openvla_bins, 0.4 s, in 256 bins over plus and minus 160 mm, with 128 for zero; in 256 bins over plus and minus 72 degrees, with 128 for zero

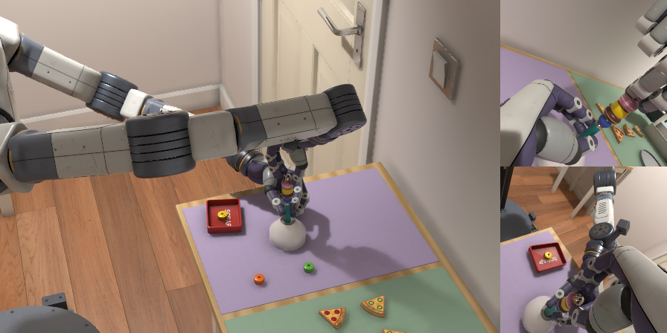R 70 15 1565, 1 77 64, -69 -46 56, 22, tips 15 29 124, 24 65 126, 6 65 125, -10 40 66, -21 39 59. L 74 83 1627, 10 78 -62, -99 8 -7, 6, tips 16 -35 125, 25 -55 126, 7 -57 125, -10 -43 56, -22 -42 51. Camera 1973, -1 -77 -63

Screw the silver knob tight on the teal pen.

128 128 129 128 131 130 29 128 132 128 128 122 128 128 124 128 128 128 128 128 128 128 128 128 128 128 128 128 0 128 128 128 128 128 128 128 128 128 128 128 128 128 128 128
